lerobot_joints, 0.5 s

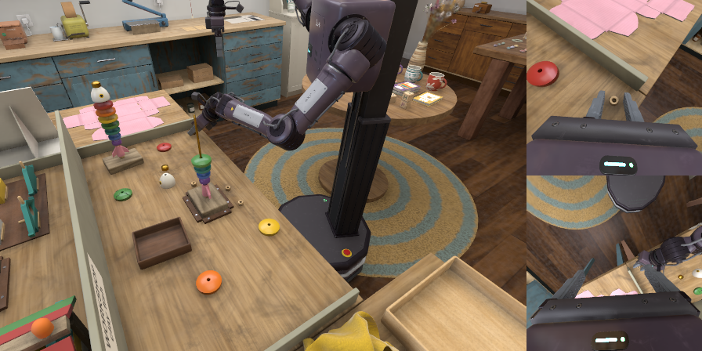R joints -35 138 50 109 -78 36 146, 460 -219 308, 1 -1 -100, -1 100 -1, 110. L joints 40 11 -65 79 -17 -49 -121, 595 -101 17, 61 -35 -71, -49 -87 0, 34. Torso joints 722. Camera 434 1017 626, -10 -78 -61, -99 12 0
{"right_j1.pos": -34.9, "right_j2.pos": 138.2, "right_j3.pos": 49.9, "right_j4.pos": 108.8, "right_j5.pos": -78.4, "right_j6.pos": 36.0, "right_j7.pos": 146.4, "right_grip.pos": 100, "left_j1.pos": 39.8, "left_j2.pos": 10.6, "left_j3.pos": -65.0, "left_j4.pos": 78.6, "left_j5.pos": -17.2, "left_j6.pos": -48.6, "left_j7.pos": -121.4, "left_grip.pos": 31, "t1.pos": 721.8}

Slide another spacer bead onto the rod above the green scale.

{"right_j1.pos": -34.9, "right_j2.pos": 138.3, "right_j3.pos": 49.9, "right_j4.pos": 108.8, "right_j5.pos": -78.4, "right_j6.pos": 36.0, "right_j7.pos": 146.4, "right_grip.pos": 100, "left_j1.pos": 39.9, "left_j2.pos": 10.8, "left_j3.pos": -65.2, "left_j4.pos": 78.7, "left_j5.pos": -16.8, "left_j6.pos": -48.5, "left_j7.pos": -121.5, "left_grip.pos": 12, "t1.pos": 721.8}
